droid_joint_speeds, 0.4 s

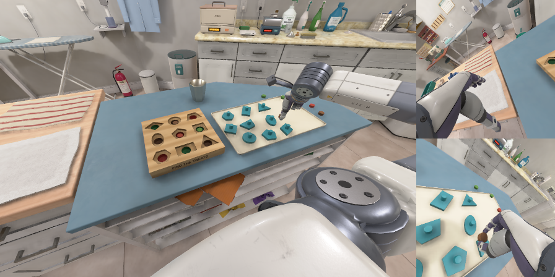R joints 66 113 -64 126 -118 78 -101, 351 -565 1032, 1 -2 -100, 52 -85 3, 11, tips 15 28 124, 15 64 125, 7 45 63, -10 42 57, -22 41 51. L joints 131 51 -94 104 -88 88 -127, 523 218 1253, 0 0 -100, -100 0 0, 96, tips 15 12 123, 21 -106 124, 4 -106 125, -13 -107 122, -28 -104 102. Torso joints 681. Base. Camera 117 -43 1392, 58 -37 -73, -53 -84 0

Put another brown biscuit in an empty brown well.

[-0.10, -0.58, 0.32, 0.38, -0.08, 0.74, 0.59, 1.00, 0.000, 0.000, 0.000, 0.000, 0.000, 0.000, 0.000, 0.000, 0.000, 0.000, 0.000, 0.000, 0.000, 0.000, 0.000, 0.00, 0.00, 0.00, 0.00, 0.00, 0.00, 0.00, 0.00, 0.000, 0.000, 0.000, 0.000, 0.000, 0.000, 0.000, 0.000, 0.000, 0.000, 0.000, 0.000, 0.000, 0.000, 0.000, 0.000, 0.000, 0.000, 0.000]
